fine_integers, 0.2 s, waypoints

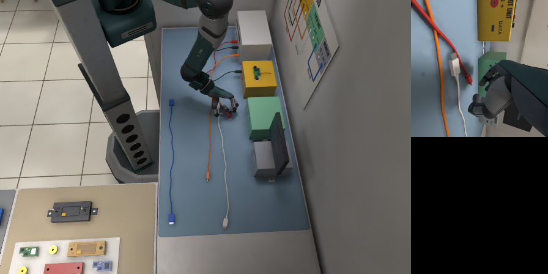R 259 -379 31, -20 -67 -71, 96 -28 0, 13, tips 17 27 106, 18 67 108, 7 44 74. Base. Camera -171 -873 1076, 26 39 -88, 85 -53 1
25927,-37854,3089,20391,15272,-8390,1302,1700,2738,10611,1763,6679,10765,666,4401,7397,0,0,0

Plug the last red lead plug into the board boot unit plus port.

25840,-37877,3083,20385,15227,-8431,1298,1692,2717,10613,1679,6641,10701,666,4333,7321,-3,0,-1
